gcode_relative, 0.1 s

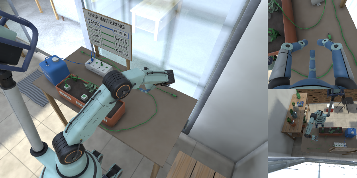R 533 -35 945, -3 70 -71, 67 -51 -53, 31, tips 0 -23 147, 20 12 147, -20 12 147. Base. Camera -136 -432 1855, 53 35 -77, 55 -83 0

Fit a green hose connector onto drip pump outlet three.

G91 G1 X13.5 Y-1.4 Z-6.9 A0.2 B5.0 C-4.3 S30.9
